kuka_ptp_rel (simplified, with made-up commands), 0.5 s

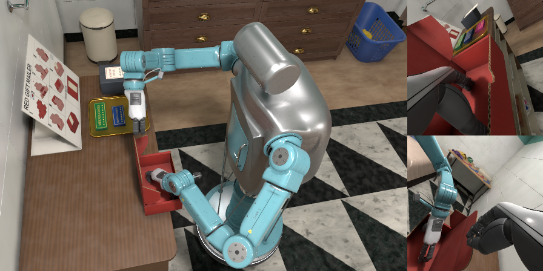R joints 84 19 -46 94 87 -85 -14, 490 -2 286, 1 13 -99, 15 98 13, 0, tips 14 43 123, 21 53 125, 4 49 125. L joints 50 40 -62 118 47 -61 10, 435 69 16, 2 -3 -100, -55 83 -4, 96, tips 16 10 122, 22 -106 124, 4 -102 126. Torso joints 261. Base. Camera 534 763 1234, -20 -59 -78, -97 22 8

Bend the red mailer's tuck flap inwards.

R: PTP_REL {A1 -2.55, A2 0.01, A3 -1.02, A4 1.84, A5 -1.89, A6 1.68, A7 0.32}
R: GRIP(0.5)
L: PTP_REL {A1 0.01, A2 0.02, A3 0.02, A4 -0.12, A5 0.12, A6 0.09, A7 -0.12}
L: SET_thumb({thumb_x 1.2, thumb_y -0.2, thumb_z 0.1})
L: SET_middle({middle_x -0.9, middle_y -3.7, middle_z -0.3})
